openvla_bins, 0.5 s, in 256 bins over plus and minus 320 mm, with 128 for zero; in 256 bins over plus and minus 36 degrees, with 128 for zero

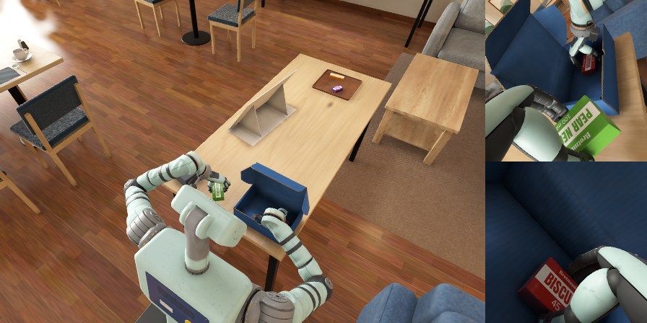R 161 268 1321, 1 65 76, 57 -63 53, 47, tips 13 7 105, 18 66 105, 3 67 105. L -99 122 1269, 1 65 76, -99 9 -7, 43, tips 13 -5 104, 17 -60 105, 4 -61 105. Base. Camera 1195, -1 -65 -76

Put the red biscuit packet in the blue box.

128 128 128 128 128 128 201 128 123 128 128 133 128 128 132 128 128 128 128 128 128 128 90 128 128 128 128 128 128 128 128 128 128 128 128
